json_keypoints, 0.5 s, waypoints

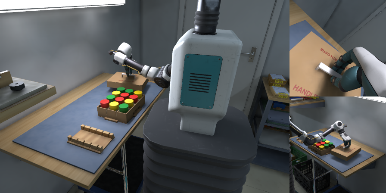R 455 -591 121, 0 0 -100, 3 -100 0, 9, tips 15 32 124, 24 56 125, 7 56 126, -10 42 56, -22 42 51. Base. Camera -1 590 603, 24 -85 -46, -96 -28 1
{"arm": {"points": [454.9, -591.0, 240.7, 454.3, -576.4, 120.7, 455.3, -605.4, 120.7], "thumb": [15.5, 31.9, 124.5], "index": [23.9, 56.0, 125.5], "middle": [6.7, 56.0, 125.6], "ring": [-9.7, 42.5, 55.8], "little": [-21.9, 41.8, 50.8]}, "base": [0.0, 0.0, 0.000]}

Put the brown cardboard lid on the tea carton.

{"arm": {"points": [445.7, -552.2, 294.0, 442.4, -542.8, 174.0, 449.0, -561.7, 174.0], "thumb": [17.1, 48.0, 119.5], "index": [21.8, 48.3, 122.7], "middle": [5.9, 48.3, 121.8], "ring": [-9.8, 43.4, 55.5], "little": [-21.6, 41.8, 50.7]}}
